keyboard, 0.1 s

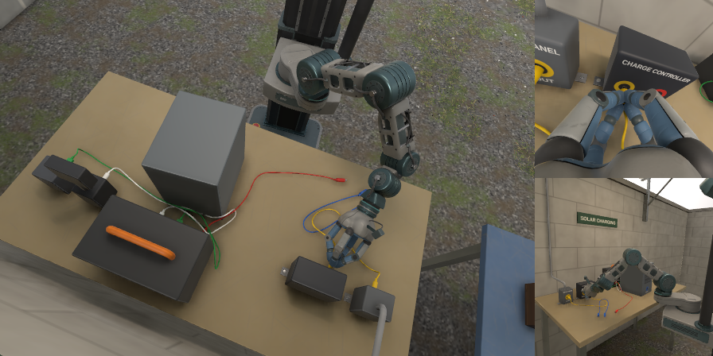R 274 858 145, -47 48 -74, -69 32 65, 3, tips 0 -8 159, 10 0 160, 0 13 156, -14 0 156. Base. Camera 922, 8 90 42, 100 -9 0

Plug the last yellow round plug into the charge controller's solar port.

> a1 s3 x3
